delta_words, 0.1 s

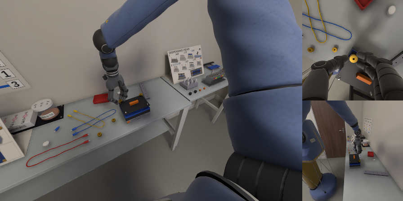R -204 467 533, 0 100 0, 53 0 85, 22, tips 0 -23 177, 15 21 178, -15 23 178. Base. Camera 591, 0 66 75, 100 0 0

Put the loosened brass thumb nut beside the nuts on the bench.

R left 1 cw 24 open 1t500500500i500501500m500501500 B500500500
